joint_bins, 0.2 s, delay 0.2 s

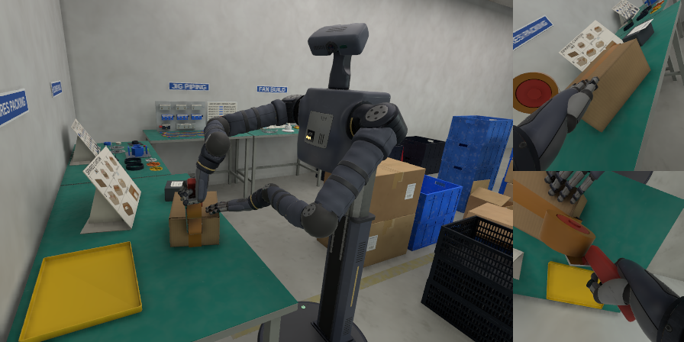R joints 75 14 -84 89 48 -92 -84, 607 -47 262, 84 -33 -43, -38 21 -90, 0, tips 38 63 103, 20 38 75, 6 36 72, -10 38 58, -22 37 55. L joints 45 10 -101 102 -9 -59 75, 371 -157 80, 21 -21 -95, -71 64 -30, 30, tips 56 -104 74, 26 -143 97, 4 -154 101, -18 -145 98, -40 -123 85. Torso joints 816. Base. Camera 773 795 625, -45 -84 -30, -89 45 5

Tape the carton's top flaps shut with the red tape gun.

132 114 131 113 130 124 127 0 128 128 128 128 128 128 128 128 128 128 128 128 128 128 128 128 130 129 136 123 123 127 37 128 128 128 128 128 128 128 128 129 128 128 128 128 128 128 128 128 128 128
